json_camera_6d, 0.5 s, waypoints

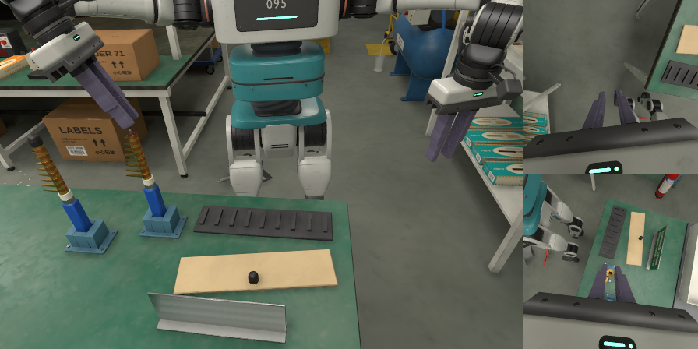R -256 -109 628, 45 70 55, 0 62 -79, 18. L 375 -46 693, 3 72 69, -97 18 -14, 26. Base. Camera 590, -6 -79 -62
{"right": {"position": [-0.256, -0.109, 0.628], "rotation": [0.893, -0.355, -0.276, 0.001, 0.617, -0.787], "gripper": 0.018}, "left": {"position": [0.375, -0.046, 0.693], "rotation": [0.221, 0.672, -0.707, -0.975, 0.178, -0.135], "gripper": 0.026}, "base": [0.000, 0.000, 0.000]}

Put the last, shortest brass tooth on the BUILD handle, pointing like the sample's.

{"right": {"position": [-0.255, -0.095, 0.639], "rotation": [0.890, -0.354, -0.288, -0.007, 0.620, -0.785], "gripper": 0.030}, "left": {"position": [0.375, -0.046, 0.693], "rotation": [0.221, 0.672, -0.707, -0.975, 0.178, -0.135], "gripper": 0.026}, "base": [0.000, 0.000, 0.000]}
